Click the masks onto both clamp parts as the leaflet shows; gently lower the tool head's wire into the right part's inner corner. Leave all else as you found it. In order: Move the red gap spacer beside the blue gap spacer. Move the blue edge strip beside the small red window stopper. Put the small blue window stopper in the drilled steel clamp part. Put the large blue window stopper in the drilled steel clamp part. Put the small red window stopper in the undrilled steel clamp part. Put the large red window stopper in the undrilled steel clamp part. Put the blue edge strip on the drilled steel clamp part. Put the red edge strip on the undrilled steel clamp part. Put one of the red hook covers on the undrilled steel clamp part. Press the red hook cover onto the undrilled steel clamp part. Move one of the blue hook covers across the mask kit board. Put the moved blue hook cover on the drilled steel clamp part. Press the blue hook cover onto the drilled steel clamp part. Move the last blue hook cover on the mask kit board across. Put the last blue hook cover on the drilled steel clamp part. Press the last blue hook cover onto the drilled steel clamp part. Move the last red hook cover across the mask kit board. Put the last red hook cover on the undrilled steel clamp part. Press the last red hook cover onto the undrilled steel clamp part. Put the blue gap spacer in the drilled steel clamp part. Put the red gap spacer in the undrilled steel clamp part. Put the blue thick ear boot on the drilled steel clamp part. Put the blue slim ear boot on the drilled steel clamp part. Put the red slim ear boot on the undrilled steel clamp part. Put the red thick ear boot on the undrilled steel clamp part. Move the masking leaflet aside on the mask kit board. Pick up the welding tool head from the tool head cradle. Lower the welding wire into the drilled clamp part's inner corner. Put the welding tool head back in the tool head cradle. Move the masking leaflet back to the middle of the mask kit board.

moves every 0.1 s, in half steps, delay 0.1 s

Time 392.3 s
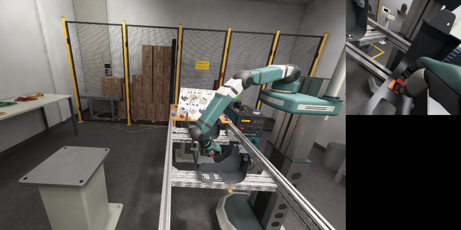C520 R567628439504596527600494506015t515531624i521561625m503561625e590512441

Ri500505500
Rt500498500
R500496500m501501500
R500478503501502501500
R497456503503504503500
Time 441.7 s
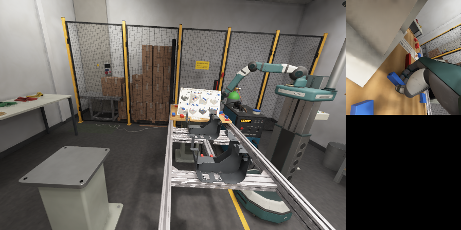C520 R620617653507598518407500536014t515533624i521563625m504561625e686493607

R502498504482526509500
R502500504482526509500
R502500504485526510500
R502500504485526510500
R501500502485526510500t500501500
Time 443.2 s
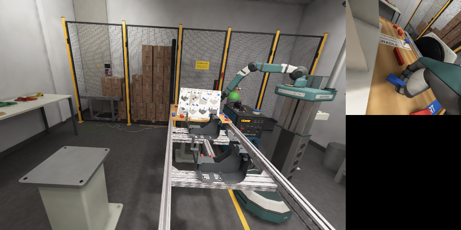C520 R620618653495600494426501568014t515532624i521563625m504561625e687493609

R498500496512480492500
Rt500499500
hold
hold
hold
R501500502498504501500
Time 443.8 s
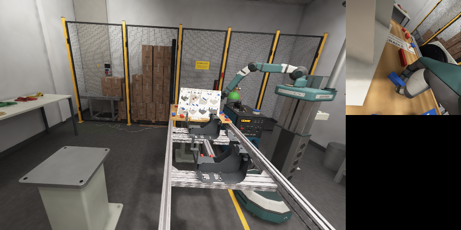C520 R620618653500600500419500559017t515531624i521563625m504563625e687493608

R503500501496508504500
R503500501494512505500
R502500504494512505500
R502500504495510503500
R503500501496506502500
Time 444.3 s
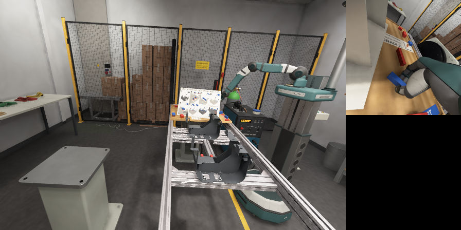C520 R620618653496600496424500566017t515531624i521563625m504563625e687493609

R500498500498504501500
R500498500
hold
hold
Rt500504500i500497500m500495500
hold
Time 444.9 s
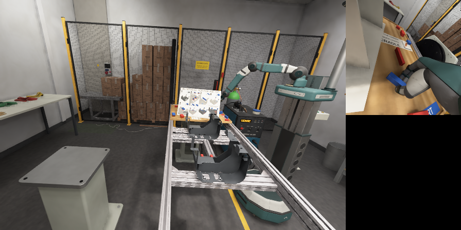C520 R620617653496600494426500567016t515531624i521562625m504562625e687493609

Ri500497501m500495500
Rt500499501i500497501m500499500
Rt500499500i500496500
Rt500501500i500498500m500499500
Rt501509497i500495498m500496498
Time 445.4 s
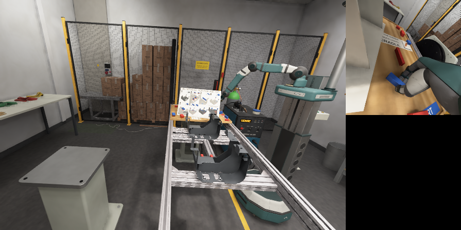C520 R620617653496600494426500567012t515532625i521559626m504559626e687493609

Rt502517495i499491497m500494498
Rt502521493i499488495m500493497
R500500500
R500486500i499487495m501493497
R500458500i499488495
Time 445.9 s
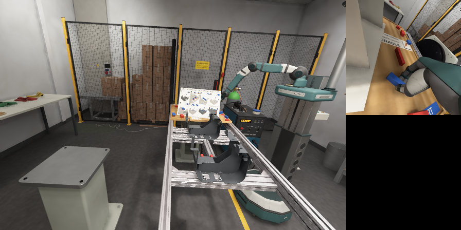C520 R621617653496600494426501567008t515534624i521558625m504558625e687493609

R501426506
R502400517500502500500
R500386522500504500500
R499380521
R498378514
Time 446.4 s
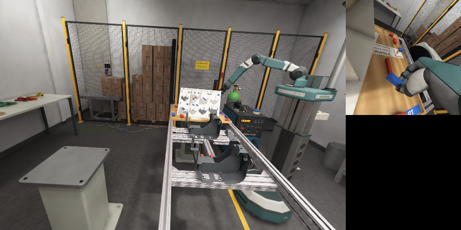C520 R621590657495600495427500569008t515534624i521558625m505558625e692472607

R499378507
R501376502
R500376500
R493384490
R483394470499494498500
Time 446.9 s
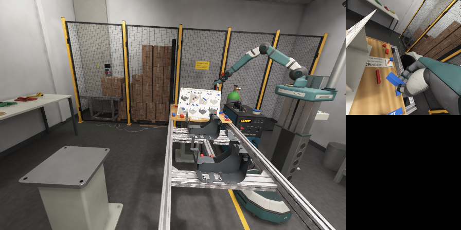C520 R620558657495600495427500569008t515534624i521558625m505558625e701451600

R467420443499488498500
R451456415500484500500
R442484397500480500500
R440496389500478500500
R443498385500478500500
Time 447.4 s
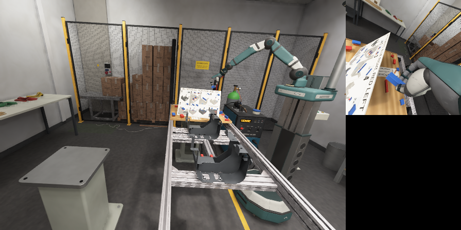C520 R610546638496600495419500558008t515534624i521558625m505558625e701445591

R448498383500478500500
R455496382500480500500
R458496380500480500500
R462496378500478500500
R467498376500478500500
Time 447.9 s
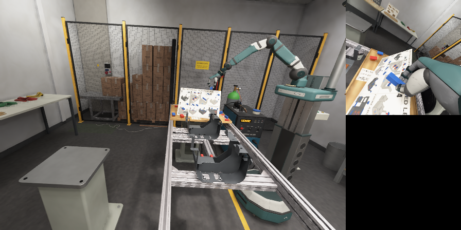C520 R596546605498600494408500539008t515534624i521558625m505558625e695445577

R473498375500480500500
R478496375500480500500
R482496375500478500500
R488496372500478500500
R494498371500478500500
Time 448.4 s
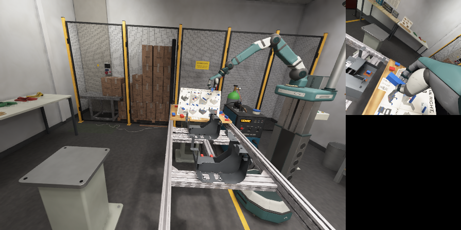C520 R590545572499600494402500519008t515534624i521558625m505558625e693444565

R498498371500480500500
R502496374498480501500
R508496373500478500500
R513498373500478500500
R517498373500478500500
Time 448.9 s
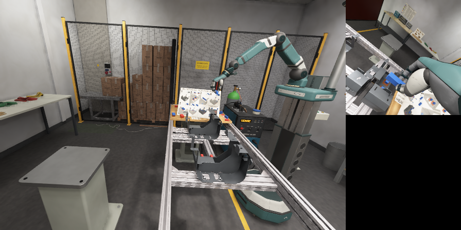C520 R591544539500600494400500499008t515534624i521558625m505558625e693443553

R524496374500480500500
R530496376500480500500
R535496378500478500500
R540496378500478500500
R543496380500480500500
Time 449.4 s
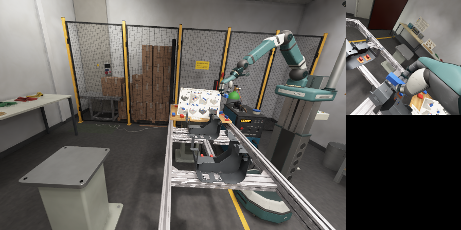C520 R599544507501600494402500479008t515534624i521558625m505558625e696443540

R548498382500480500500
R554498384500478500500
R557496386500478500500
R560502387500480500500
R562514391500480500500
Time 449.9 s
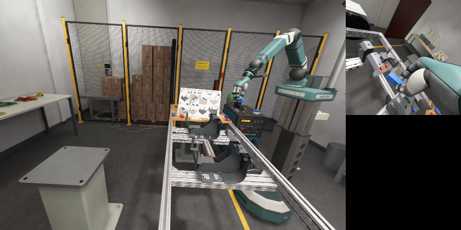C520 R613543476502600495409500460008t515534624i521558625m505558625e701442529

R548544416500484500500
R526582454500492500500
R510600484
R503588496
R502556499
